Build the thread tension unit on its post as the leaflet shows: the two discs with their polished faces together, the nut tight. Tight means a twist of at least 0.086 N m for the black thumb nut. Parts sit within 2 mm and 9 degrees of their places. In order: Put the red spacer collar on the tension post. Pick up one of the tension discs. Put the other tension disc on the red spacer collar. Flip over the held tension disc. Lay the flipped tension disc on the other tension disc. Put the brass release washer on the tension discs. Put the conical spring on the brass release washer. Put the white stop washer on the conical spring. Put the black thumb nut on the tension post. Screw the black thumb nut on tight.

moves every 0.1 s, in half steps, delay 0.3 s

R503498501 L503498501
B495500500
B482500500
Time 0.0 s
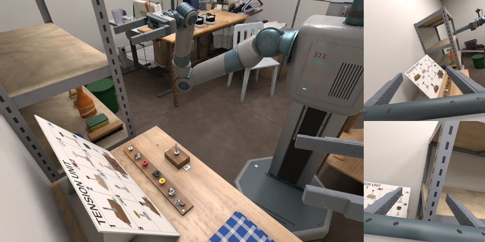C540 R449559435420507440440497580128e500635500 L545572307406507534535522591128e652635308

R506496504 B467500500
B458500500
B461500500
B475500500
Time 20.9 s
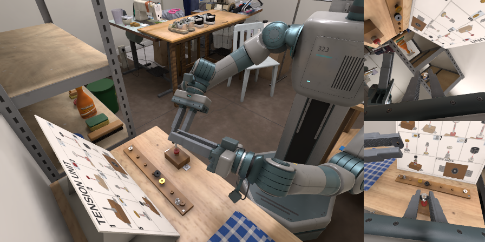C540 R489632380460566436421511561024e508641488 L492604360414495550457456421022e623642355

R503510501
R503512501
R501512502500500500500
R503514501
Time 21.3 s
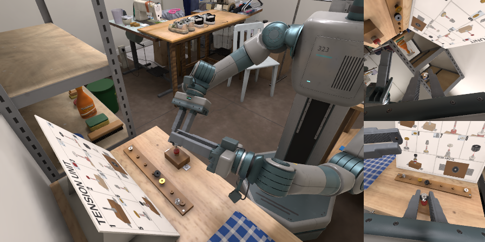C540 R489634380460565436421511561024e509642489 L492604360414495550457456421022e623642355

R503512501
R503512501
R503514501
R503514501502500504500
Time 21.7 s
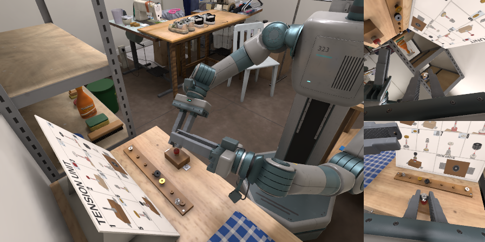C540 R489637380460565436421511561024e510643491 L492604360414495550457456421022e623642355

R503514501505500506500
R503512501507500510500
R503512501508500512500
R503512501508500512500
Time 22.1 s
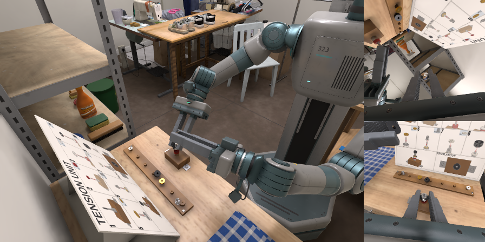C540 R489639380459565436421511561024e511645492 L492604360414495550457456421022e623642355

R504512500508500512500
hold
hold
hold
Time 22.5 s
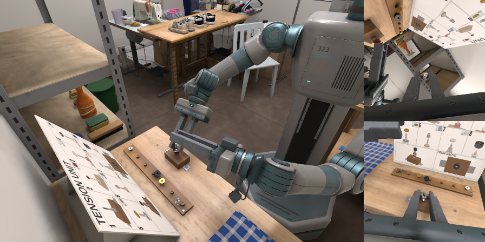C540 R489642380455566439421503561024e511645491 L492604360414495550457456421022e623642355

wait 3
R502498499
hold
hold
R504498498
hold
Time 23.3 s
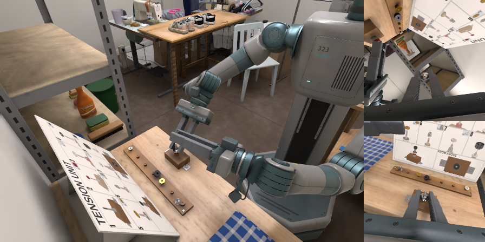C540 R489642380454565440421500561024e511645490 L492604360414495550457456421022e623642355

hold
R504498500500500500513
hold
R503498501
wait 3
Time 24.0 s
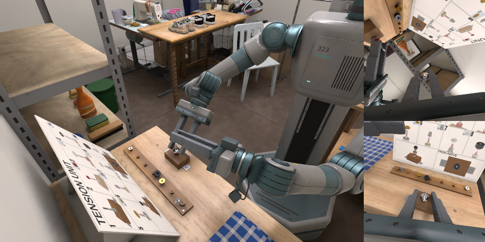C540 R490643380454566440421500561037e511645490 L492604360414495550457456421022e623642355

R503494501
R503480501
R503460501
R502426499
R503394496497498499500
R506378486482492496500
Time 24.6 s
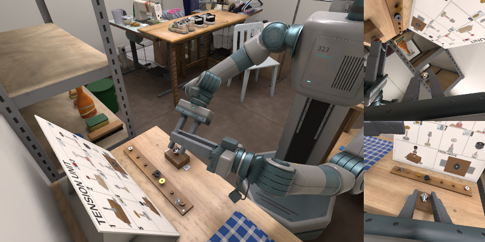C540 R490642380454566440421500561037e511645490 L492604360414495550457456421022e623642355

R512374474462484488500
R518380460441476480500
R520384452425470475500
R520390450417468472500
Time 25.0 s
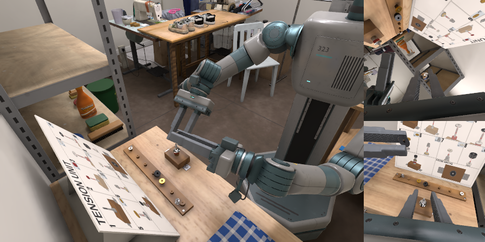C540 R490629379455565439420502560037e507640484 L492604360414495550457456421022e623642355

R517396453418468474500
R512414465431474479500
R508434476445480485500
R507458487466490490500
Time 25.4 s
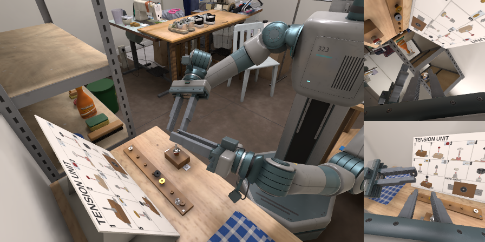C540 R492610372474540412414533540037e512646488 L492604360414495550457456421022e623642355

hold
R504488498492498497500
hold
hold
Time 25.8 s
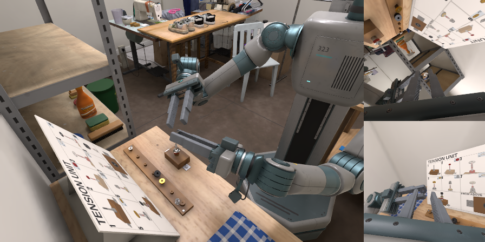C540 R493601368486517403415548521037e517652488 L492604360414495550457456421022e623642355

hold
R501500488
R499502476
R499502467
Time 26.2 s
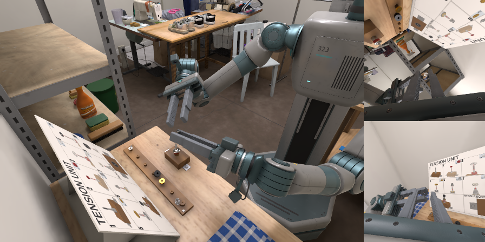C540 R493600368487514402415549518037e518653488 L492604360414495550457456421022e623642355

R499502462
R500502464
R500502469
R500500478
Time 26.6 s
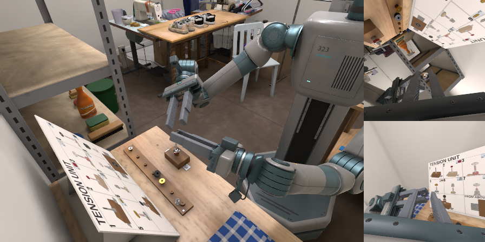C540 R493600365487514402415549518037e518653485 L492604360414495550457456421022e623642355

hold
hold
hold
R503498501
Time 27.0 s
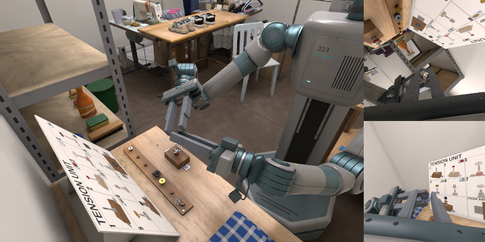C540 R492601360487514402415549518037e518654481 L492604360414495550457456421022e623642355

hold
R503498501500500500480
hold
hold
hold
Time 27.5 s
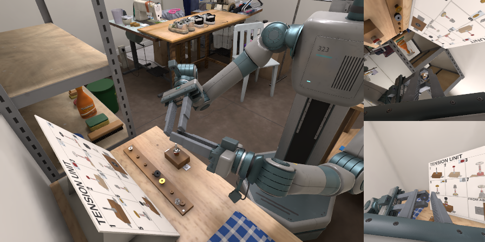C540 R492601359487514402415549518037e518654480 L492604360414495550457456421022e623642355

hold
R504496500500500500492
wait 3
L503498501498500501514
hold
R503498501
hold
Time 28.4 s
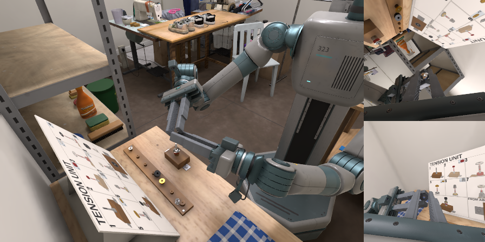C540 R492601359487514402415549519022e518654480 L492604360414495550457456421023e623642355

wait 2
L512498496
L526500489
L548502471
L575506449
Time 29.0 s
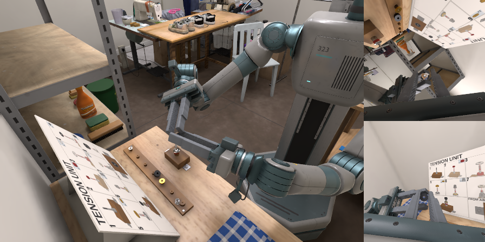C540 R492601359487514402415550518022e518654480 L492604360414495550457455422036e623642355

R505498511 L581508439485504501500
R505498529 L570514447459510503500
R504510547511504504500 L549514460431516506500
R498532559533514508500 L533516472411520506500
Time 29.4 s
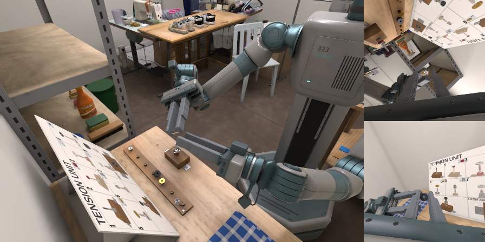C540 R492601359487514402415550518022e518654480 L499605355413495550457455421036e627644352

R493558566558524513500 L525518474403520506500
R485582568579532519500 L523518470398522507500e498416438
R481596570586536519500 L523518466398522507500
R480600566581534519500 L521520462398522507500
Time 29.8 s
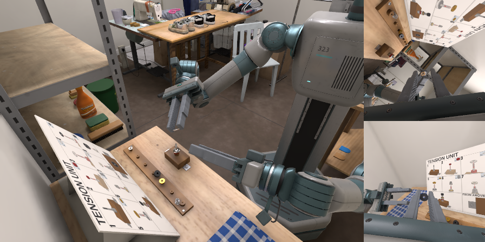C540 R492605367482526405415544528022e515650487 L506608349418514556454427450036e633636340

R483594555564528515500 L520520461400522506500
R489580537 L520518459400522506500
R496560522521508505500 L520516456398520507500
R500536509 L520514454398520507500
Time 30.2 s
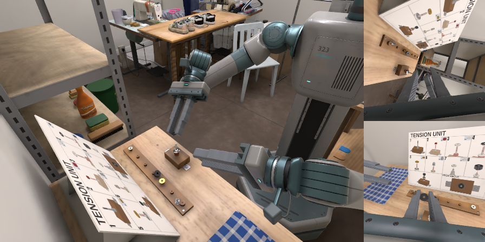C540 R490618375465556425419521554022e508641486 L509611344423536552454412493036e633627333

R502516504 L519514453398520507500
L518512451398522507500
L518512451398522507500
L516508452398522507500
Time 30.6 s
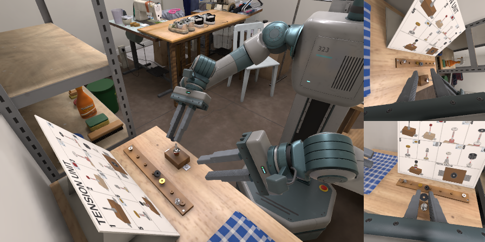C540 R488628379459564435421511560022e506639487 L511614337425557534459420544036e635618326

L516506452403520506500e525480478
L515504454407520506500
R503498501 L513502460418518506500
L510500470433514505500
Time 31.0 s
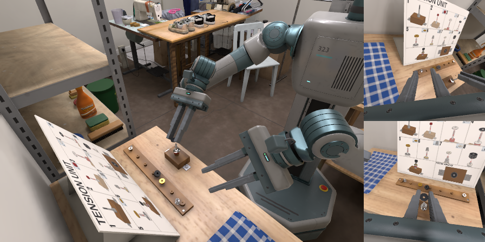C540 R488628379459564435421511560022e507639487 L513616330425566509469454583036e639611321

L508498480454510503500
hold
L504498496
hold
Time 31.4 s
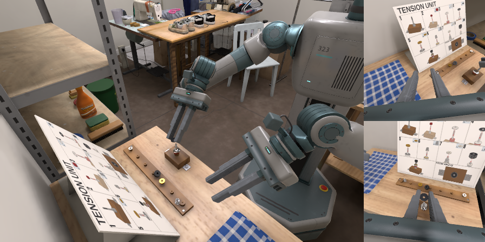C540 R488628379459564435421511560022e507639487 L515617324423563488478493597036e643609318

hold
hold
R504500503
R504502503
R504506504
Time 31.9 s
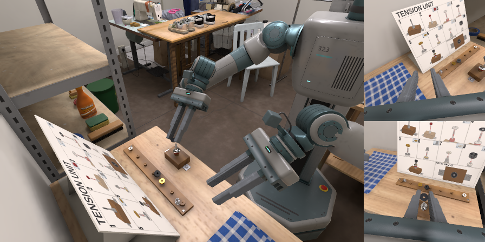C540 R488628379459564435421511560022e507639487 L515617323423562484480500598036e644609318

R506510504
R507510505
R507512505
R505510506
R504512504
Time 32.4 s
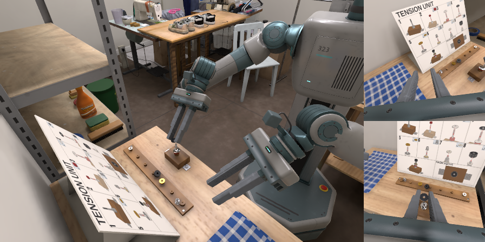C540 R489629379459564435421511560022e507640488 L515617323423562485480500598036e644609318

R504510503
R504510503
R503510501
R503510501
